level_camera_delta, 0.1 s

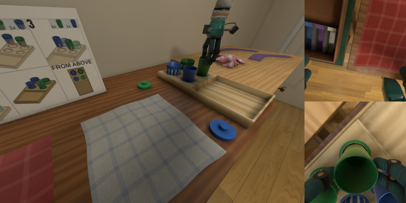R 256 148 516, 0 100 0, -8 0 -100, 51, tips 0 -34 145, 12 33 146, -12 33 146. L -418 42 -178, 0 100 0, 71 0 71, 126, tips 0 75 145, 12 -74 147, -12 -74 147. Base. Head -45 38. Camera 259, 0 62 79, 100 0 0

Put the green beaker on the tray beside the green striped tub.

R500520500500500500485t500518495i500485497m500485497 L500500500 B500500500
